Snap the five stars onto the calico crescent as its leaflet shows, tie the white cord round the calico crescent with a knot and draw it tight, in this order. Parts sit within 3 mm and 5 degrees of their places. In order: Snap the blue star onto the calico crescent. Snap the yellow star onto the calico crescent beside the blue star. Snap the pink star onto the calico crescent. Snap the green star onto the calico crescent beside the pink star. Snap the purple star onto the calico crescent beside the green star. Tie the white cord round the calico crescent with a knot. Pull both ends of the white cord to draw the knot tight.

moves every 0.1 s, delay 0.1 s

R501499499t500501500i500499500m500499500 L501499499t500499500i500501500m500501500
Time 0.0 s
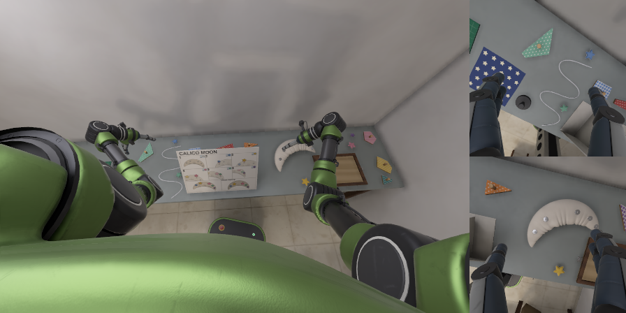C565 R584699365494597525593496536126t500425646i512574647m488574647e572641276 L370699362492599515587500550126t500575645i512426647m488426647e420644283 E511564

R499495495500502500500t500509500i500491500m500491500 L505501496500496499500t500491500i500509500m500509500
R496488488501506500500t500512500i500488500m500488500 L511505492499490498500t500488500i500512500m500512500
R492478478502511501500t500511499i500489499m500489499 L517509487498484497500t500489500i500511500m500511500
R489468469503517501500t500510499i500490499m500490499 L522512484497480496500t500489500i500511500m500511500
R486461463504520502500t500511500i500489500m500489500 L524513482497478496500t500489500i500511500m500511500
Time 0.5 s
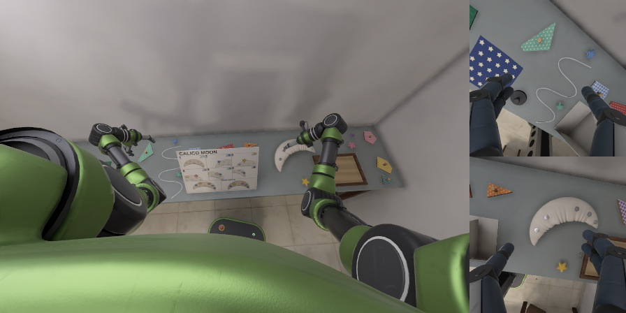C565 R582694361496596527596496529105t500438646i512560647m488560647e571644272 L374701360493599512581499559106t500562646i512439647m488439647e423646280 E511564

R484457460504523502500t500512500i500488500m500488500 L526514482498478496500t500489500i500511500m500511500
R483455459504523502500t500512500i500488500m500488500 L526515482498477496500t500489500i500511500m500511500
R483455459504523502500t500512500i500488500m500488500 L526515483497477496500t500489500i500511500m500511500
R484456460504523502500t500512500i500488500m500488500 L525515483497477496500t500489500i500511500m500511500
R484457460504523502500t500503500i500499500m500499500 L525515483497477496500t500489500i500511500m500511500
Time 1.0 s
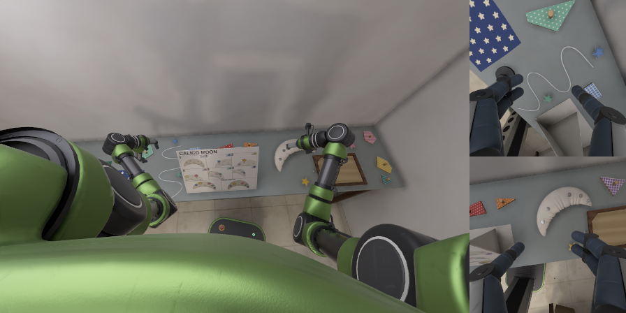C565 R576677346504595532600497498070t500456645i512543647m488543647e563651253 L384707353496600506558498582072t500545646i512456647m488456647e433650272 E511564

R486462465503520502500t500505500i500496500m500496500 L525516482497477496500t500498500i500502500m500502500
R489469471503516502500t500504500i500496500m500496500 L526518481497477496500t500493499i500506499m500506499
R493479481502511501500t500505500 L526521482498477496500t500498500i500502500m500502500
R496489489t500501500i500499500m500499500 L527524482498477496500t500492498i500506499m500506499
Rt500507499i500495499m500495499 L528531482498477496500t500499500i500501500m500501500
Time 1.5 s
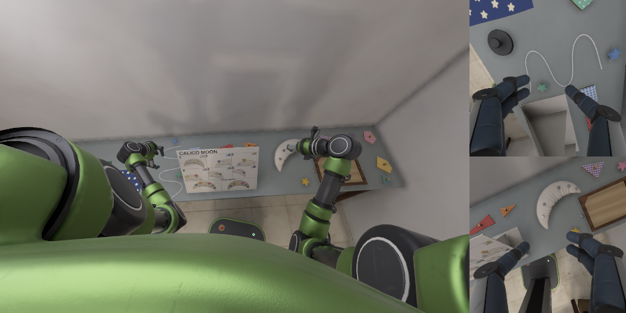C565 R571664334510593535596500474056t500463646i512537647m488537647e558653239 L394715346501600501528499596055t500536646i512464647m488464647e442653263 E511564

Rt500501500i500499500m500499500 L530538483499477496500t500494499i500505499m500505499
Rt500506499i500495500m500495500 L530545483499478497500t500502501i500500501m500500501
Rt500499500i500500501m500500501 L528550484500480497500
L524546486500483498500
Ri500501500m500501500 L519537489500487499500t500501500
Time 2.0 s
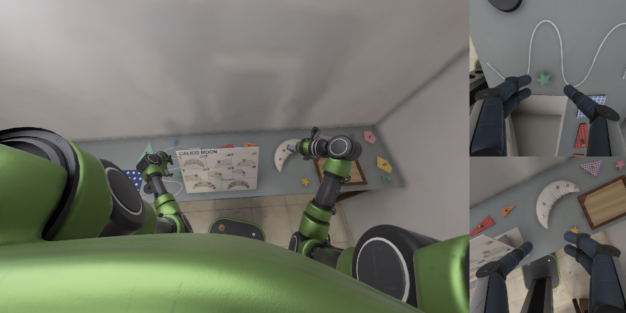C565 R571663334510593535596500472050t500467645i512534647m488534647e557653238 L406732340506600500497500600051t500535646i512466647m488466647e449653253 E511564

L512524493501492499500
L506513496501496500500
hold
hold
hold
